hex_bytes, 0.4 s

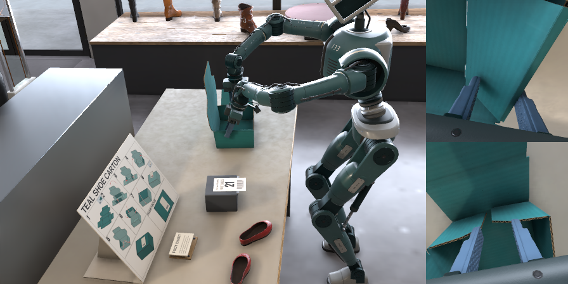R 48 970 1933, 5 100 0, 99 -5 -11, 41. L -5 989 1715, -38 93 2, -7 -1 -100, 47. Base. Camera 1060, -4 52 86, 100 7 0

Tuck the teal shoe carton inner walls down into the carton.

7FD8077FF800800800A018778C493E7F880381FC23800800800
